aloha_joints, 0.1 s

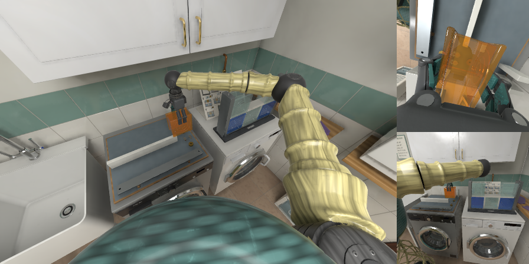R joints 93 27 86 100 -88 -87 -39, 732 19 1059, 1 0 -100, 93 37 1, 80. Torso joints 743. Base. Head -8 48. Camera 129 -11 1589, 66 -9 -75, -14 -99 0
[1.624, 0.474, 1.503, 1.738, -1.538, -1.518, -0.683, 0.71, 0.743, 0.000, 0.000, 0.000, -0.141, 0.841]

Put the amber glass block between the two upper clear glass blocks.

[1.644, 0.571, 1.514, 1.843, -1.519, -1.538, -0.676, 0.62, 0.743, 0.000, 0.000, 0.000, -0.141, 0.840]
